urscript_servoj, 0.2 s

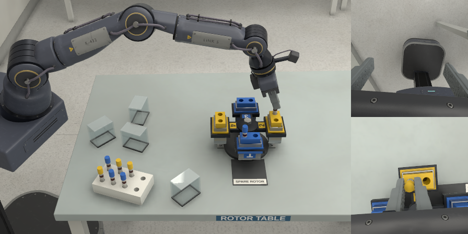R joints 54 55 -35 29 24 62 -5, 362 -835 158, 14 -30 -94, -91 -42 0, 14. L joints -20 15 -4 90 -18 82 19, 434 185 362, 0 0 -100, 0 -100 0, 110. Torso joints 564. Base. Camera -719 -1106 1015, 67 38 -64, 45 -89 -5
servoj([0.9339, 0.9619, -0.6146, 0.5128, 0.4199, 1.0761, -0.0950]) # right
rq_move(222) # right
servoj([-0.3412, 0.2548, -0.0775, 1.5666, -0.3211, 1.4244, 0.3293]) # left
rq_move(0) # left
set_torso([0.564])
set_base([0.000, 0.000, 0.0000])

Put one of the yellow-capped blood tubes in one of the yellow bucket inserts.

servoj([0.9334, 0.9719, -0.6103, 0.5312, 0.4210, 1.0483, -0.0993]) # right
rq_move(238) # right
set_base([0.000, 0.000, -0.0003])
